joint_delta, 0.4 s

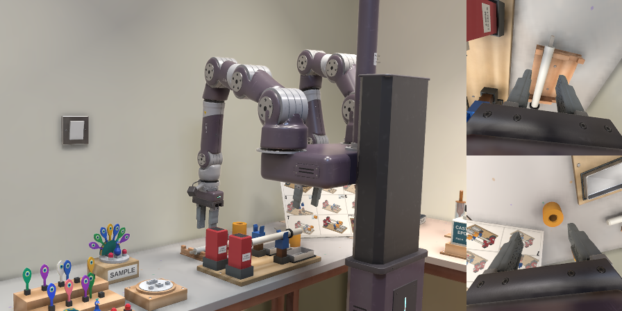R joints 15 37 32 127 -2 -27 -3, 315 -253 156, 20 -4 -98, 17 99 0, 76. L joints -12 64 3 107 12 2 -87, 434 107 106, 7 -2 -100, 100 5 7, 43. Torso joints 851. Base. Camera -815 1225 509, 71 -70 -10, -70 -71 2

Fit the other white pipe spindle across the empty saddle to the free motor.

L500572461441395568577500
